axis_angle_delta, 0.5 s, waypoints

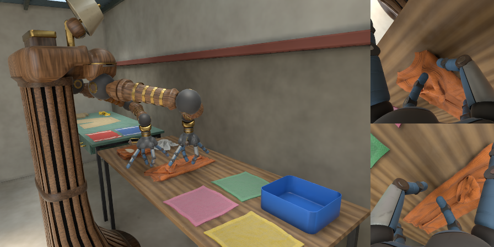R 543 -332 99, 1 0 -100, 3 100 0, 37, tips 0 -28 179, 146 0 158, 0 29 179, -146 0 157. L 382 -115 65, 0 -7 -100, 2 100 -7, 37, tips 0 28 179, 146 0 158, 0 -28 179, -146 0 157. Base. Camera -379 -1419 649, 62 75 -22, 77 -64 -4

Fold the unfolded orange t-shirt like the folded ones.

right position: -16.2 4.4 -4.2; rotation: 0.97 0.12 0.22 4.4; thumb: 0.0 0.1 0.0; index: 0.0 0.0 0.0; middle: 0.0 -0.1 0.0; ring: 0.1 0.0 0.0
left position: 0.0 0.5 -0.9; rotation: 0.85 0.51 0.11 0.1; gripper: 3.7; thumb: 0.0 0.0 0.0; index: 0.0 0.0 0.1; middle: 0.0 0.0 0.0; ring: 0.1 0.0 0.1
